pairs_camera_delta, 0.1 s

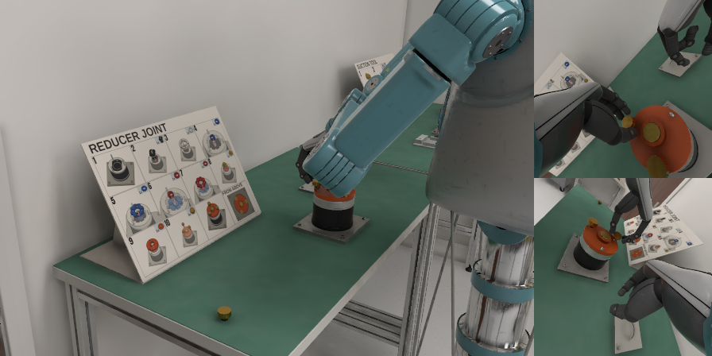R 215 -32 1460, -3 93 35, -88 15 -45, 10, tips 16 29 124, 15 65 126, 7 43 74. L 122 3 1308, -2 93 36, 77 25 -59, 26, tips 15 -26 124, 24 -67 125, 6 -67 125. Base. Camera 589, 3 -93 -36

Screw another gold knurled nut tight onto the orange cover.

R: position x=+0 y=+0 z=+0 grip=+1 thumb thumb_x=+0 thumb_y=-1 thumb_z=+0 index index_x=+0 index_y=+1 index_z=-1 middle middle_x=+0 middle_y=+0 middle_z=+0 | L: position x=+0 y=+1 z=+0 rotation rx=+0.4 ry=-26.3 rz=-9.6 grip=+1 thumb thumb_x=+0 thumb_y=+0 thumb_z=+0 index index_x=+0 index_y=+0 index_z=+0 middle middle_x=+0 middle_y=+0 middle_z=+0
